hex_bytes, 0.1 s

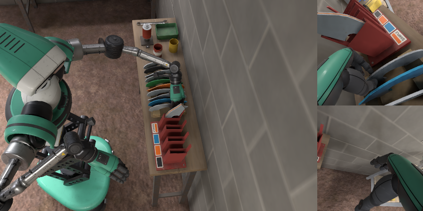R -133 1136 415, 0 100 0, 97 0 -26, 96, tips 15 -12 123, 21 106 124, 4 106 125, -13 107 122, -28 104 102. L 134 1486 916, 2 100 1, -13 0 99, 5, tips 15 -33 124, 16 -61 125, 6 -44 75, -10 -40 66, -22 -39 59. Base. Camera 2384, 3 85 52, 100 -4 0

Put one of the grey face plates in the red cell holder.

800800800800800800000800800800800800800800800800800800800800800800800800800800800800FDE8007BD80080783E804800800800800800800800800800800800800
